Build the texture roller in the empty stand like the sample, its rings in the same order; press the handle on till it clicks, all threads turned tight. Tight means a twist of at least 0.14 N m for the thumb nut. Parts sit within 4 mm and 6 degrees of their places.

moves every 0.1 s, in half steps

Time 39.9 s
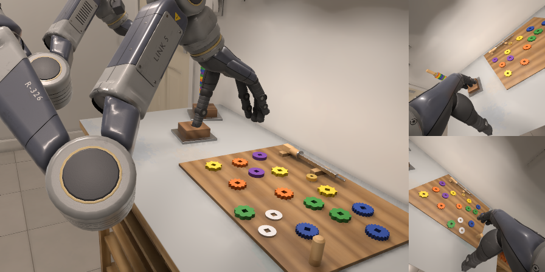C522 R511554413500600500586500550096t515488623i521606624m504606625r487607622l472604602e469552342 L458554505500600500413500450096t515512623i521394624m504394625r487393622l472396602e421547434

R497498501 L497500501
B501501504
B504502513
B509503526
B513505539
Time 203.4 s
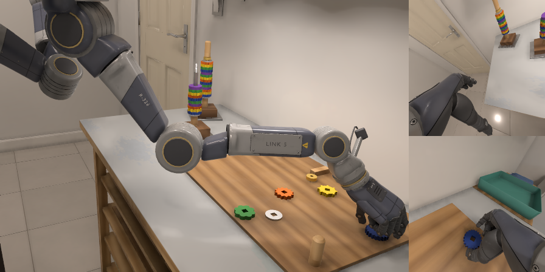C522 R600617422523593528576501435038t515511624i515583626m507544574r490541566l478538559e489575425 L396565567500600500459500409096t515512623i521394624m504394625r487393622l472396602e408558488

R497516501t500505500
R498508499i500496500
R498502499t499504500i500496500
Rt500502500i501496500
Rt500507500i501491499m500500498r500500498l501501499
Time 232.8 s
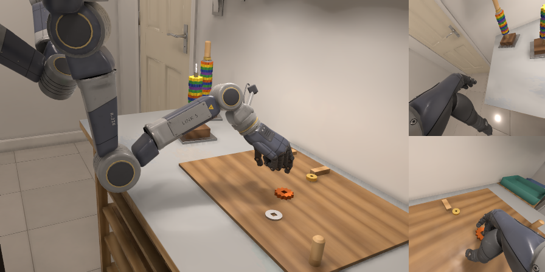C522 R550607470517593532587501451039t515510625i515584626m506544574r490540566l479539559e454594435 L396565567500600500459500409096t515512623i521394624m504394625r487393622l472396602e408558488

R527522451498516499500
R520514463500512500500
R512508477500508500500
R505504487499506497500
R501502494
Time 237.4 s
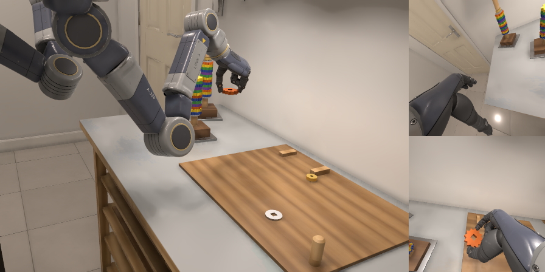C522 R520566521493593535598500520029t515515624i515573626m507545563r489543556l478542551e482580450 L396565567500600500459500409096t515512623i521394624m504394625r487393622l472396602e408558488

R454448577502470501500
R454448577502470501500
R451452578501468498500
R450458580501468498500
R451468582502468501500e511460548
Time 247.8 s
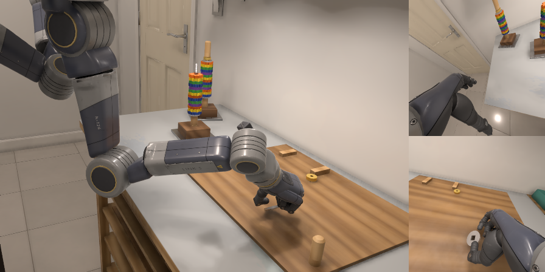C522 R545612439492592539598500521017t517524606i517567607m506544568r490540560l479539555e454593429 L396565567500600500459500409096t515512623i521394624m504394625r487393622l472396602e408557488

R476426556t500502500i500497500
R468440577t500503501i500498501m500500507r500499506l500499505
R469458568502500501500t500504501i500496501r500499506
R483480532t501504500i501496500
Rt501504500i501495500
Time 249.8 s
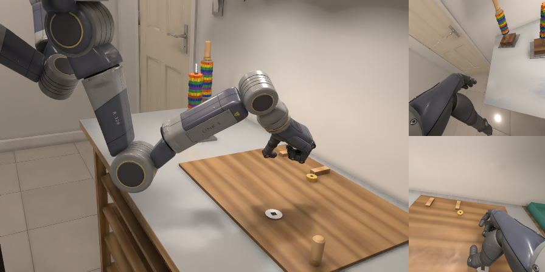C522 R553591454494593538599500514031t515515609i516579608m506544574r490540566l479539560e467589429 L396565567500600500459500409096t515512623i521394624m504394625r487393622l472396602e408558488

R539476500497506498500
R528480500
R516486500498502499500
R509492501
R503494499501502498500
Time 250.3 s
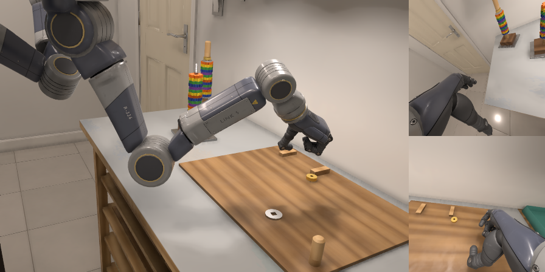C522 R561587454496593536599500511031t516515608i516579608m506544574r490540566l479539560e475586429 L396565567500600500459500409096t515512623i521394624m504394625r487393622l472396602e408558488

hold
hold
hold
hold
R489514491497496501500
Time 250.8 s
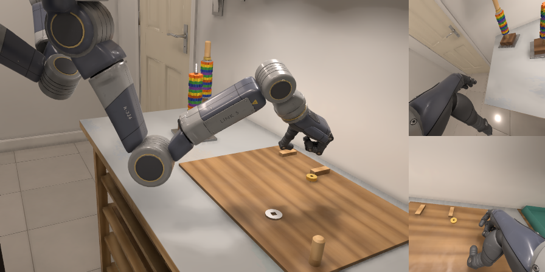C522 R561587454497593536599500510031t516515608i516579608m506544574r490540566l479539560e475586429 L396565567500600500459500409096t515512623i521394624m504394625r487393622l472396602e408558488

R481530481494492499500
R471546471492490498500
R464560462489486498500
R460568458489484498500
R461566460489484498500
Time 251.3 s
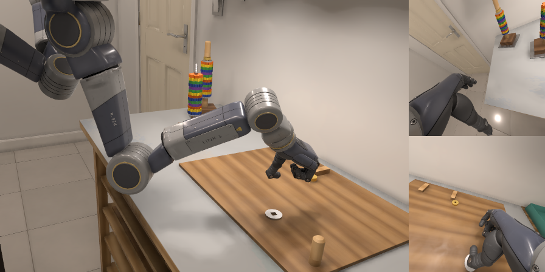C522 R552603444494596527597500522031t516515608i516579608m506544574r490540566l479539560e464590429 L396565567500600500459500409096t515512623i521394624m504394625r487393622l472396602e408557488

R465558465489486498500
R471550471492488498500
R477538477494492499500
R481526481496494500500
R487516487498496499500
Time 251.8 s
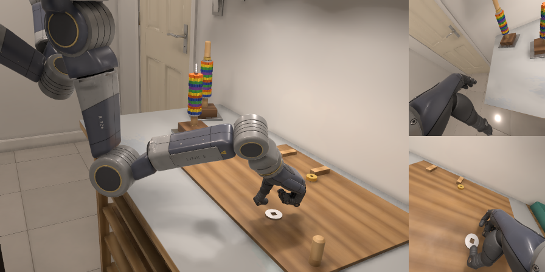C522 R546615437493598520595500531031t516515608i516579608m506544574r490540566l479539560e455593430 L396565567500600500459500409096t515512623i521394624m504394625r487393622l472396602e408557488

R492510493498496499500
R495504497
hold
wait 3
R500510500
R500522500500502500500
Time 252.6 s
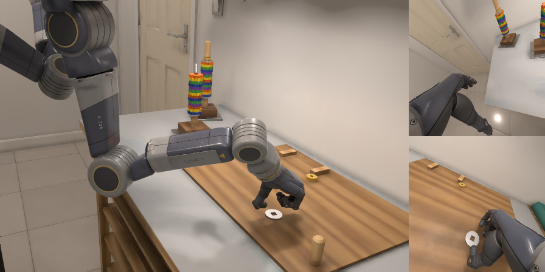C522 R545617437493598519595500532031t516515608i516579608m506544574r490540566l479539560e454593430 L396565567500600500459500409096t515512623i521394624m504394625r487393622l472396602e408558488

R499526502
R497524501i500499500
R498518499501500498500t500500499i500499499
R498510499i500500499
R498504499
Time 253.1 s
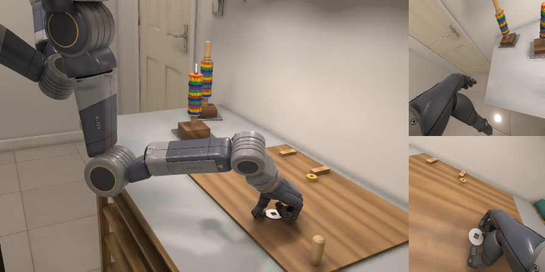C522 R546623437493598520595500532030t516515607i516578608m506544574r490540566l479539560e452594431 L396565567500600500459500409096t515512623i521394624m504394625r487393622l472396602e408558488

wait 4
R498500499
R498502499
hold
Rt501505499i501495500
R498502499
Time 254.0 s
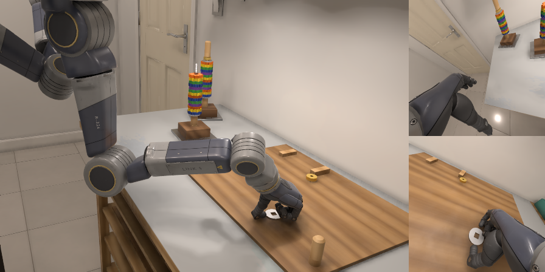C522 R545623437493598520595500532027t516518607i516576607m506544574r490540566l479539560e452594431 L396565567500600500459500409096t515512623i521394624m504394625r487393622l472396602e408558488

Ri501495500
Rt500504500i500495500
Ri500495500
Rt500503500i500495500
Rt500499500i500499500
R497502501t500501500i501498499m500500499r500500499l500501499
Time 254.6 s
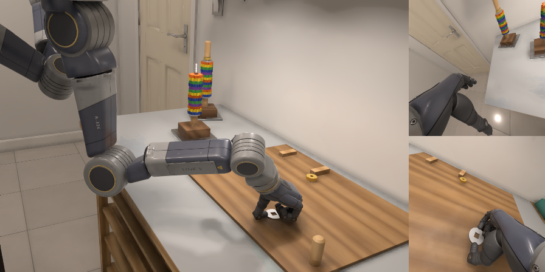C522 R546623437493598520595500532022t517520606i517570608m506544574r490540566l479539560e452594431 L396565567500600500459500409096t515512623i521394624m504394625r487393622l472396602e408558488

Rt500503499i501497498m500500497r500500497l501500497
Rt500504499i501496499l501500497
R498500499t500504499i500496499m500500497r500500497l501500497
Rm500500497r500500497
Rm500500497l500501498
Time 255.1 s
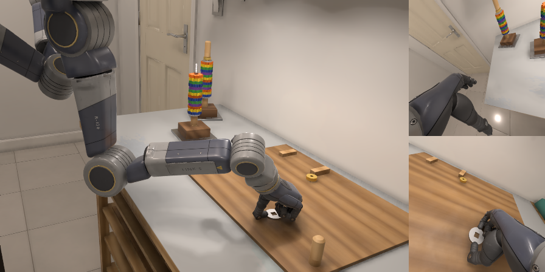C522 R545623437493598520595500532020t517522606i517570607m506544570r491540562l479539556e452594431 L396565567500600500459500409096t515512623i521394624m504394625r487393622l472396602e408558488

Rm500500497r499501498
hold
R498496499
R498490499
R497484501i501495499r500501499l500501499
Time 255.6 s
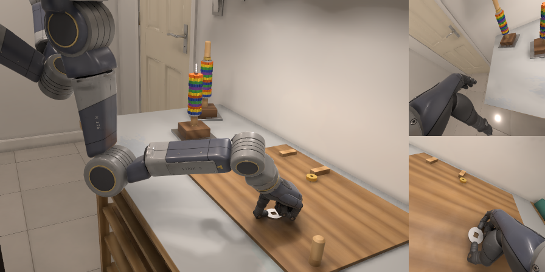C522 R545623437493598520595500532020t517522606i517570607m506544567r490541560l479540555e452594431 L396565567500600500459500409096t515512623i521394624m504394625r487393622l472396602e408558488

R497478501t500501499i501496499m500501499
R498476499
R498476499i500497499m500500501
R498482499t500502500i500498500r500500501l501499501
R498490499t500502500i500498500
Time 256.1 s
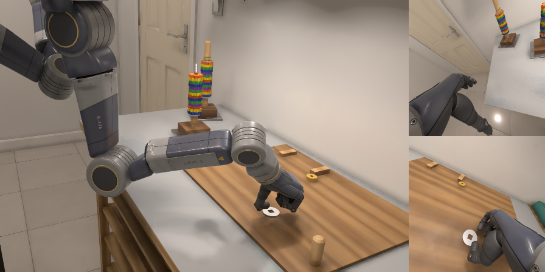C522 R545617437493598520595500532017t517524606i517566607m506544567r490541559l478541554e454593430 L396565567500600500459500409096t515512623i521394624m504394625r487393622l472396602e408557488

Rt500504501i500496501m500499507r500499507l500498506
Rt500504501i500496501l500499505
Rt500504501i500496501m500500505
Rt501504500i501495500
Rt501504500i501495500
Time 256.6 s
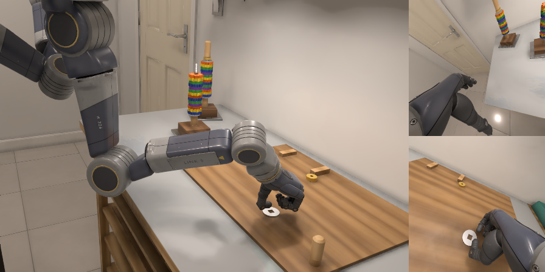C522 R545617437493598520595500532008t517529607i518561608m506543574r490540566l478539559e454593430 L396565567500600500459500409096t515512623i521394624m504394625r487393622l472396602e408557488

Rt500504500i500495500
Rt500503500i500495500
Rt500503500i501495500
Rt500504499i501495499
hold
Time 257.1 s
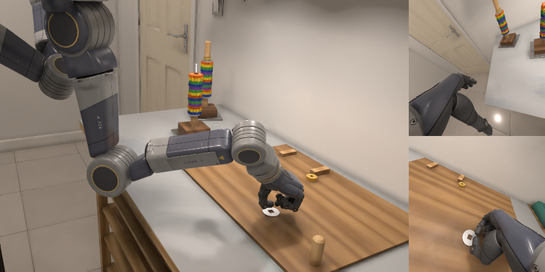C522 R545617437493598520595500532000t518535607i519553608m506543574r490540566l478539559e454593430 L396565567500600500459500409096t515512623i521394624m504394625r487393622l472396602e408558488

R497498501497498498500t500493501i498513500
R495498504492494498500t499484501i497521500
R493496508489490496500t497481502i497524501
R493496508485486493500i498515500
R493498508485486493500t499493500
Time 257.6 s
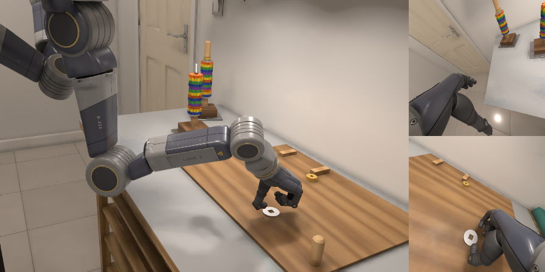C522 R545617438495599513593500537025t516519608i516575608m506543574r490540566l478539559e453593431 L396565567500600500459500409096t515512623i521394624m504394625r487393622l472396602e408558488

R494498506487490495500
R495498504491492495500
R496498502495494497500
hold
R497498501
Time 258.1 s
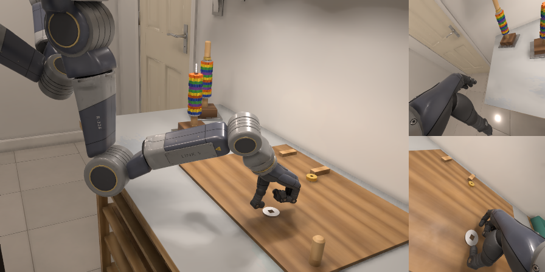C522 R544617439498600503590500545031t516515608i516579608m506543574r490540566l478539559e452594431 L396565567500600500459500409096t515512623i521394624m504394625r487393622l472396602e408558488

hold
hold
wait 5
R499510497
R499520497
R499522497
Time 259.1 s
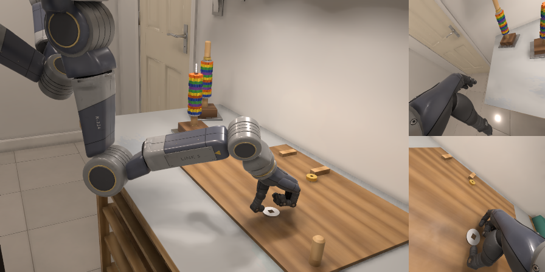C522 R544620439498600503590500545031t516515608i516579608m506543574r490540566l478539559e451594431 L396565567500600500459500409096t515512623i521394624m504394625r487393622l472396602e408558488

R498518499t500501500i500499500
R498514499t500501499
R498508499
R498504499
hold
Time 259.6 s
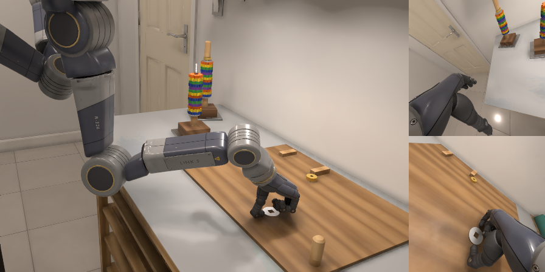C522 R544623439498600503590500545030t516516607i516578607m506543574r490540566l478539559e450594432 L396565567500600500459500409096t515512623i521394624m504394625r487393622l472396602e408558488

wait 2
Ri500501499
R497500498
hold
R498502499
Rt500499500
Rt501503500i501495501
Rt501505500
Ri501495500
Rt500505500i500495500
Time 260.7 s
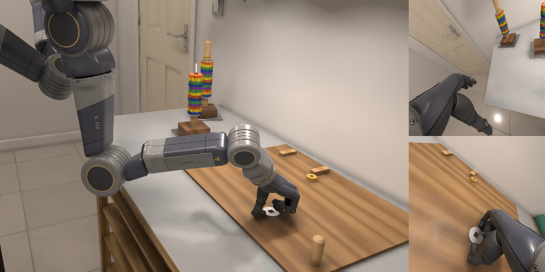C522 R545623439498600503590500544024t516520607i517574607m506543574r490540566l478539559e450594432 L396565567500600500459500409096t515512623i521394624m504394625r487393622l472396602e408558488

Rt500503500i500495500
Ri500495500
Rt500498500i500499500
Rt500500499i500498499m500500499r500500499l501500499
R496502500t500502499i500497499m500500497r500500497l501500497
Rt500503499i500496499
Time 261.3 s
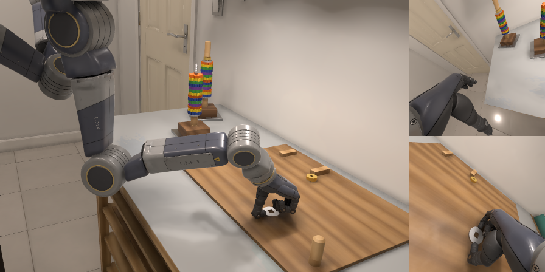C522 R544624439498600503590500544021t516521606i517571607m506544573r490540565l479539558e450594432 L396565567500600500459500409096t515512623i521394624m504394625r487393622l472396602e408558488

Rt501504499m500500497r500500497l500500497
Rm500500497r500500497
Ri501496500m500500497r500500497l500500498
Rm500500497r500500497l501501498
hold
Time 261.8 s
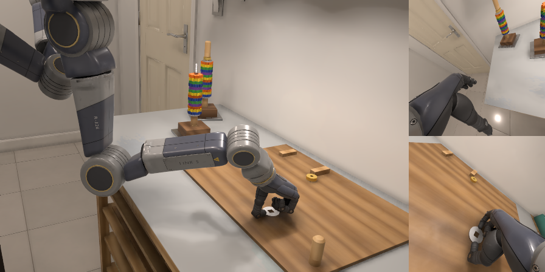C522 R544624439498600503590500544020t517522606i517571607m506544568r490540561l479539555e450594432 L396565567500600500459500409096t515512623i521394624m504394625r487393622l472396602e408558488

R497498501m500500497r500501498l500501498
R497496501
hold
R498496499i500495498m500501499r500501499
R498494499
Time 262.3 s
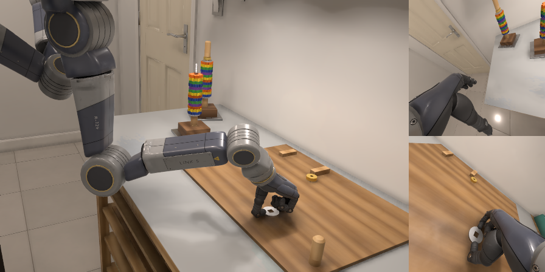C522 R544623439498600503590500545020t517522606i517571608m506544565r490541558l479541552e450594432 L396565567500600500459500409096t515512623i521394624m504394625r487393622l472396602e408558488

hold
hold
hold
R498494499t499500500i500497499m500500501r499501500
R498488499m500500502r500500501l500500501
R498484499m500499502r500500502l500500502
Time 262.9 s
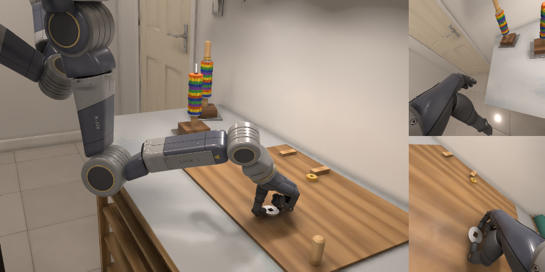C522 R544622439498600503590500544020t517522607i517570607m506544565r490542558l478541553e451594432 L396565567500600500459500409096t515512623i521394624m504394625r487393622l472396602e408557488

R498480499t500502499i501497499m500499502
R498468499
R496452502
R493434515
R486422531t500501500i500498500m500500501r500500501
